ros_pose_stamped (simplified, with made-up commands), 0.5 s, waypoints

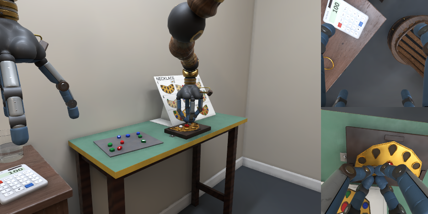R 698 -519 55, 0 0 -100, 56 83 0, 10, tips 0 -14 179, 14 0 179, 0 15 179, -15 0 179. L 469 219 223, 0 0 -100, 0 -100 0, 195, tips 0 110 179, 110 0 179, 0 -110 179, -110 0 179. Camera -4 240 323, 76 -62 -20, -63 -78 0
right_pose: {position: {x: 0.6976, y: -0.5189, z: 0.0555}, orientation: {x: -0.290, y: -0.957, z: 0.002, w: 0.001}}
right_gripper: {position: 0.0099}
right_thumb: {thumb_x: 0.0000, thumb_y: -0.0141, thumb_z: 0.1792}
right_index: {index_x: 0.0137, index_y: -0.0002, index_z: 0.1790}
right_middle: {middle_x: 0.0003, middle_y: 0.0154, middle_z: 0.1790}
right_ring: {ring_x: -0.0153, ring_y: 0.0001, ring_z: 0.1790}
left_pose: {position: {x: 0.4687, y: 0.2194, z: 0.2230}, orientation: {x: 1.000, y: 0.000, z: -0.001, w: 0.000}}
left_gripper: {position: 0.1954}
left_thumb: {thumb_x: 0.0000, thumb_y: 0.1098, thumb_z: 0.1788}
left_index: {index_x: 0.1098, index_y: 0.0000, index_z: 0.1788}
left_middle: {middle_x: 0.0000, middle_y: -0.1098, middle_z: 0.1788}
left_ring: {ring_x: -0.1098, ring_y: 0.0000, ring_z: 0.1788}

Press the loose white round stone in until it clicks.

right_pose: {position: {x: 0.6977, y: -0.5196, z: 0.0517}, orientation: {x: -0.290, y: -0.957, z: 0.002, w: 0.001}}
right_gripper: {position: 0.0000}
right_thumb: {thumb_x: 0.0000, thumb_y: -0.0069, thumb_z: 0.1794}
right_index: {index_x: 0.0063, index_y: -0.0001, index_z: 0.1793}
right_middle: {middle_x: 0.0002, middle_y: 0.0090, middle_z: 0.1783}
right_ring: {ring_x: -0.0086, ring_y: 0.0004, ring_z: 0.1782}
left_pose: {position: {x: 0.4687, y: 0.2193, z: 0.2231}, orientation: {x: 1.000, y: 0.000, z: -0.002, w: 0.000}}
